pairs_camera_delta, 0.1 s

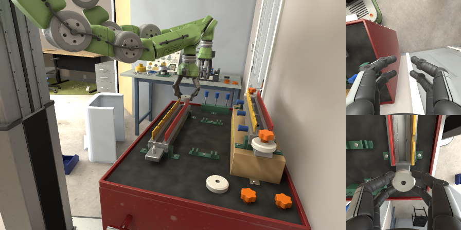R 59 -84 968, -5 93 37, -97 -14 21, 35, tips 19 -25 146, 18 25 146, -18 26 146, -18 -24 146. L 162 -206 1155, -5 93 36, 43 -31 85, 30, tips 19 23 146, 18 -23 146, -18 -23 146, -18 23 147. Base. Camera 1315, 5 -93 -37

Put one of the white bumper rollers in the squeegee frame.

R: position x=+0 y=+5 z=+2 rotation rx=+0.0 ry=+0.0 rz=+0.1 grip=-16 thumb thumb_x=-1 thumb_y=+22 thumb_z=-8 index index_x=+1 index_y=-32 index_z=-14 middle middle_x=+1 middle_y=-33 middle_z=-14 ring ring_x=+1 ring_y=+30 ring_z=-13 | L: position x=+0 y=+0 z=+0 grip=-1 thumb thumb_x=+0 thumb_y=+0 thumb_z=+0 index index_x=+0 index_y=+0 index_z=+0 middle middle_x=+0 middle_y=+0 middle_z=+0 ring ring_x=+0 ring_y=+0 ring_z=+0 | base forward=+0 left=+0 turn_left=+0.0
